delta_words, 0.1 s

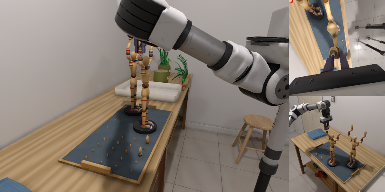R -16 68 744, 1 100 -1, 95 -1 -30, 18. Base. Camera 486, 0 34 94, 100 -1 0

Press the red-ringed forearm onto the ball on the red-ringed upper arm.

R down 5 away 1 tipaway 0 close 18
